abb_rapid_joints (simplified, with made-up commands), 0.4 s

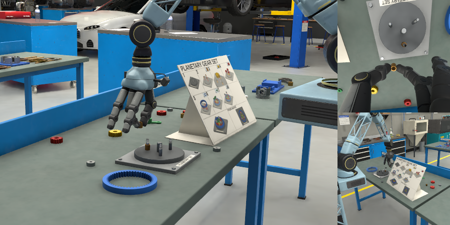R joints -22 35 9 110 -9 35 -52, 604 307 965, 1 1 -100, 2 100 1, 10, tips 0 -18 176, 30 105 172, 0 15 178, -30 105 172. Torso joints 566. Camera -344 1546 1351, 55 -81 -22, -82 -57 3
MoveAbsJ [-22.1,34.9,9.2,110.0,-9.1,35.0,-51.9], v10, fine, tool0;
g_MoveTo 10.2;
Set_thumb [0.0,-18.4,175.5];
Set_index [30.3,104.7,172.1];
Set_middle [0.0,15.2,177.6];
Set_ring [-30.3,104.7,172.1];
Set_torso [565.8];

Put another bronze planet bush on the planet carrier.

MoveAbsJ [-29.5,31.3,9.5,118.0,-9.1,30.3,-43.6], v300, fine, tool0;
g_MoveTo 0.0;
Set_thumb [0.0,-10.4,172.2];
Set_index [30.3,100.1,174.3];
Set_middle [0.0,1.4,171.9];
Set_ring [-30.3,100.1,174.3];
